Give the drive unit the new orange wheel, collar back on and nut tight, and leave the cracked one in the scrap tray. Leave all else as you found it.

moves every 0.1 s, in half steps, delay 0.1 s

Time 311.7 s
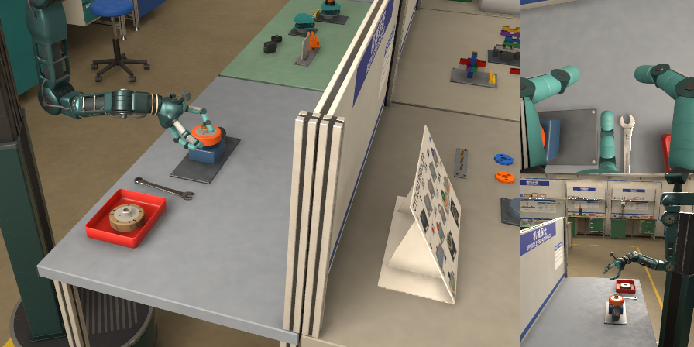C534 R464715614572566482440548436070t500457651i538522651m463522651e354697644

done
